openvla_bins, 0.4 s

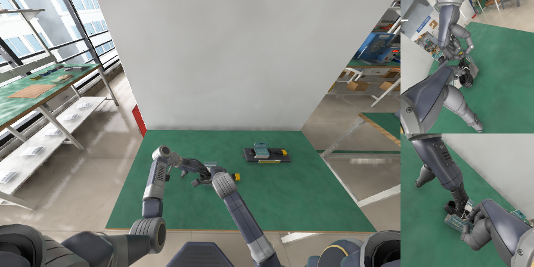R 69 243 685, 1 70 71, 0 -71 70, 0, tips 18 33 107, 20 46 106, 7 44 63, -10 41 57, -22 41 51. L -29 236 738, 18 69 70, -98 12 14, 96, tips 14 27 116, 19 -113 119, 4 -116 121, -14 -113 123, -28 -104 103. Base. Camera 714, 0 -71 -71

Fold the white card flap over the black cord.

129 117 135 112 128 128 0 128 128 128 128 128 128 128 128 128 127 129 127 128 128 128 128 128 128 128 128 128 255 128 128 128 128 128 128 127 127 127 128 128 128 128 128 128 128 128 128
